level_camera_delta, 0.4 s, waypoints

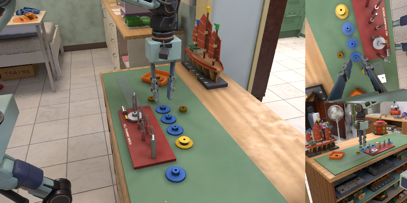R 24 392 707, 0 100 0, -96 0 -26, 33. Base. Camera 465, -1 51 86, 100 2 0

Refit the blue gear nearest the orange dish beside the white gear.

R500533500500500500500 B500500500
